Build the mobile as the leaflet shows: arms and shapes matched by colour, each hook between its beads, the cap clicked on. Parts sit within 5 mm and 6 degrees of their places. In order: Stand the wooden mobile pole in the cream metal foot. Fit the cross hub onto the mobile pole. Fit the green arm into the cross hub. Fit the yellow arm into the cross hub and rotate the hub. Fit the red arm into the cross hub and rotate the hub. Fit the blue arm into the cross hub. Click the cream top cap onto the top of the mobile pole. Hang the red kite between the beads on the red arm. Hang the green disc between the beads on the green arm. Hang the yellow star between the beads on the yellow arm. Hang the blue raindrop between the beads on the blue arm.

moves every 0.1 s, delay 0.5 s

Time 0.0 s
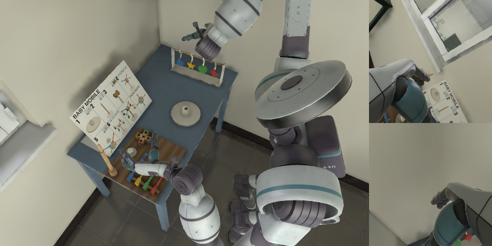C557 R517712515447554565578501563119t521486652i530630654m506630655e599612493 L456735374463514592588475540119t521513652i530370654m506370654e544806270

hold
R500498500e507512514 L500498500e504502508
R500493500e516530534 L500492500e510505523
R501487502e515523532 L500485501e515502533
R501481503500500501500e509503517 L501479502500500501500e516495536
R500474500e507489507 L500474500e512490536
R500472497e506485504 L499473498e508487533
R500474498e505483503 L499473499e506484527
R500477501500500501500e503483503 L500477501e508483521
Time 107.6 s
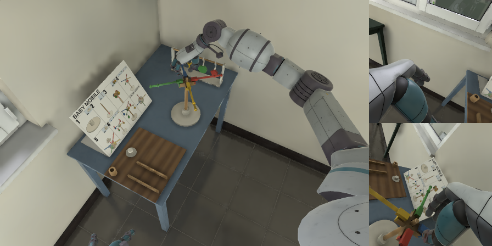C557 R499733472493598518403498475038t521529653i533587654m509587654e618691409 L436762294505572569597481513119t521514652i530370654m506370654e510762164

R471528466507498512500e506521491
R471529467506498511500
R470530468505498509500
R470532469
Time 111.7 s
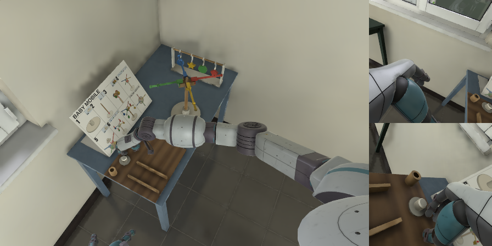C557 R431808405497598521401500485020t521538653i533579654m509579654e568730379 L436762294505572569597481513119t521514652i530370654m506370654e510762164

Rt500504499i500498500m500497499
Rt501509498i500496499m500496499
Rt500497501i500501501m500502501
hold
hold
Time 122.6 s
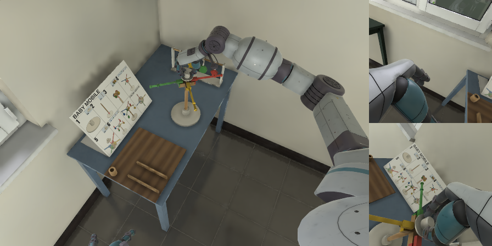C557 R504732468501598520401499512018t522538653i534578655m509574653e630695407 L436762294505572569597481513119t521514652i530370654m506370654e510762164

R500504500t503519494i497484495
R501505499
R501505499
R501505500
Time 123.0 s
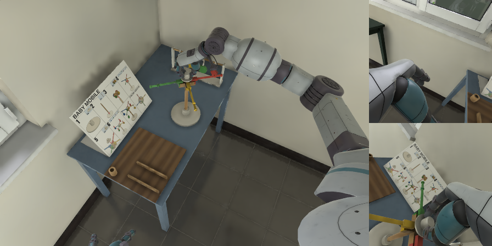C557 R503734469501598520401499512018t522538653i534578655m509574653e629695407 L436762294505572569597481513119t521514652i530370654m506370654e510762164

R500505500
R500506500
R500508500
R500510501500500500500
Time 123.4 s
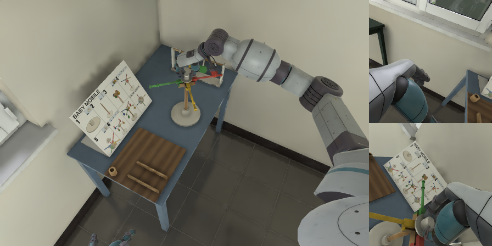C557 R503736469501598520401499512018t522538653i534578655m509574653e629696406 L436762294505572569597481513119t521514652i530370654m506370654e510762164

R500511501
R501513501t504520494
R501515502t505521494m500495498
R499502502500500500500t503522493i498486496m499493497
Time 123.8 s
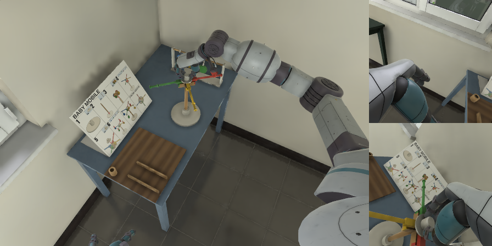C557 R503737468501598521401498512017t522538653i534578655m509574653e629697406 L436762294505572569597481513119t521514652i530370654m506370654e510762164

R500501501 L499501502
hold
R500502501500500499500i498485495
hold
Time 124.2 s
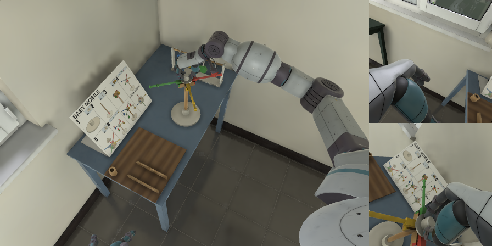C557 R503737468500598521401497512017t521538652i534578655m509574653e629697406 L437762293505572569597481513119t521514652i530370654m506370654e510762164

hold
hold
Rt503520494i497487496
R501503500t501509498i499494499m500497499
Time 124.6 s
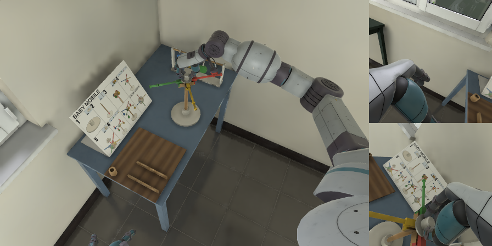C557 R503737469500598521401498512017t521539652i534578655m508574653e629697406 L436762294505572569597481513119t521514652i530370654m506370654e510762164

Rt500499500i501500500m500501500
Ri500501500
Rm500501500
R500502501t501500500i499501500m500501500
Rt500499500i500502500m500502500
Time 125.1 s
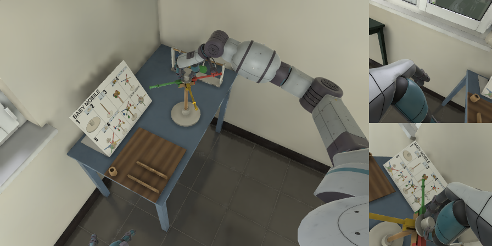C557 R503737469501598521401498512017t521538653i534578655m508574653e629697406 L436762294505572569597481513119t521514652i530370654m506370654e510762164

Rt501495500i500506500m500507500
Rt501494500i500508499m500508501
Rt501496500i499507499
Rt500499500m501502501
hold
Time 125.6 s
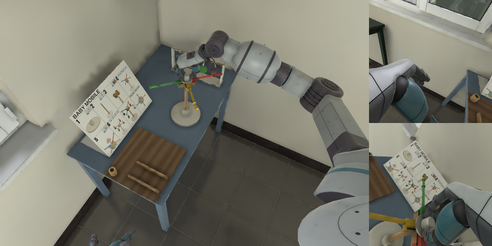C557 R503737469501598521401498512021t521536653i534579655m508576653e629697406 L436762294505572569597481513119t521514652i530370654m506370654e510762164

L500500500
Ri500499500
Ri500498500
Ri500497500
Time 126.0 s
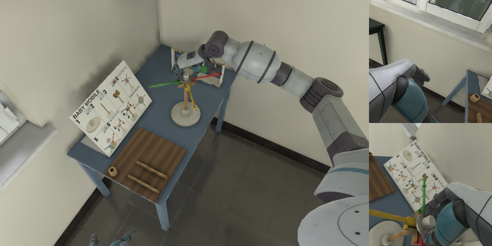C557 R503737469501598521401498512034t521531653i534586654m508584654e629697406 L436762294505572569597481513119t521514652i530370654m506370654e510762164

hold
hold
R500491500
R500477500
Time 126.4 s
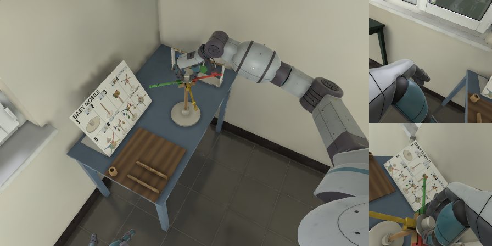C557 R503737469501598521401498512034t521531653i534587654m509584654e629697406 L436762294505572569597481513119t521514652i530370654m506370654e510762164

R500465500
R500462499
R500467499
R500475500
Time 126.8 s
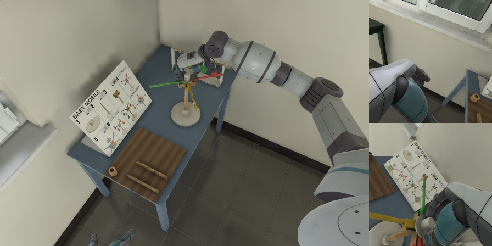C557 R503737469501598521401498512032t521531653i534584654m509584654e629697406 L436762294505572569597481513119t521514652i530370654m506370654e510762164

R499486500
hold
R500500500
hold
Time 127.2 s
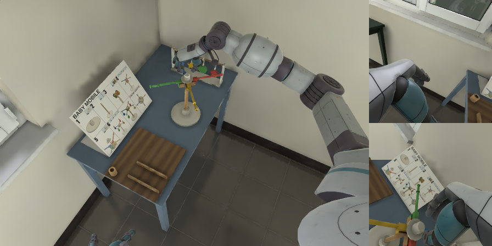C557 R503722469501598521401498512032t521531653i534584654m509584654e628692408 L436762294505572569597481513119t521514652i530370654m506370654e510762164

hold
B500499500
B501495500
B503491500
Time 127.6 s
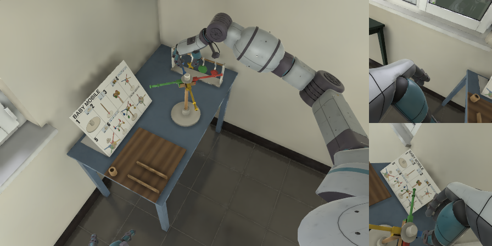C557 R503717469501598521401498512032t521531653i534584654m509584654e627691408 L436762294505572569597481513119t521514652i530370654m506370654e510762164

R501501502 B504486500
B505482500
B506478500
B506475500
B507471500
